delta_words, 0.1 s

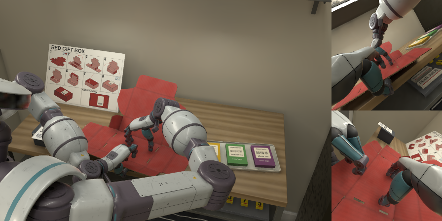R -95 1035 1166, 0 100 0, -90 0 43, 84, tips 21 6 154, 30 110 154, 6 112 154. L -127 1029 1043, 32 81 49, -43 59 -69, 24, tips 25 -27 134, 25 -88 135, 9 -54 93. Base. Camera 1057, 1 59 81, 100 -2 0

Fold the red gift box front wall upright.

R right 1 down 21 near 1 tipnear 1 open 11t501495500i500500500m499512501 L left 11 up 17 away 23 tipnear 1 ccw 1 tipleft 1 close 2t499497499i500501500m500501500 B500500500
